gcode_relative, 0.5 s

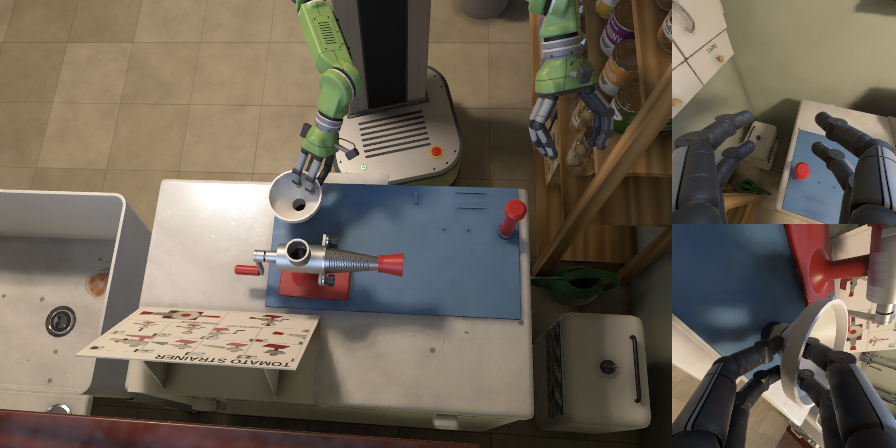R 475 -282 78, 53 -48 -70, 51 -47 72, 0, tips 19 -5 145, 18 8 146, -18 6 146, -18 -7 146. L 651 199 407, 82 0 -58, 0 -100 0, 64, tips 19 40 147, 18 -40 147, -18 -40 146, -18 40 147. Base. Camera 1088 -184 1424, -35 -3 -94, 17 98 -10

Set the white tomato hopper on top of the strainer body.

T1 G91 G1 X-0.4 Y0.4 Z18.7
